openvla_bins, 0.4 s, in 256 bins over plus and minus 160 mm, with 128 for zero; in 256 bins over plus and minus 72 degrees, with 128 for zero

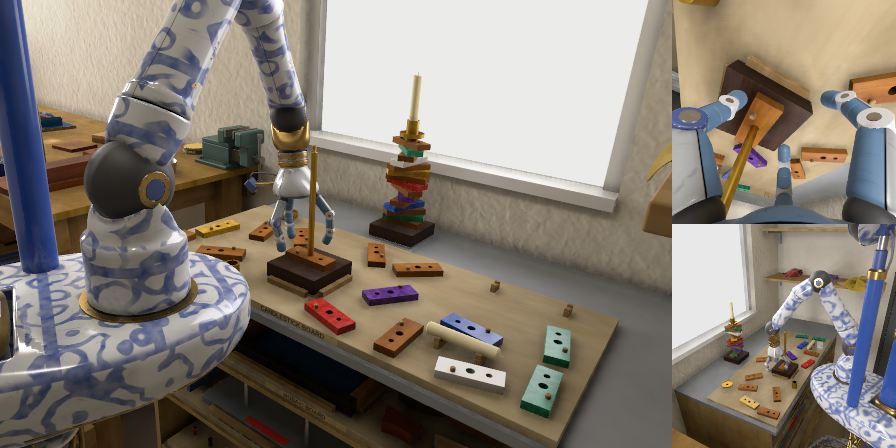R -74 29 1092, 6 97 25, 60 -23 76, 92, tips 0 -54 146, 47 27 146, -46 27 147. Base. Camera 499, 5 -93 -36

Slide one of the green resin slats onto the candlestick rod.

145 78 166 127 140 133 165 128 128 128 128 128 128 128 128 128 128 128 128
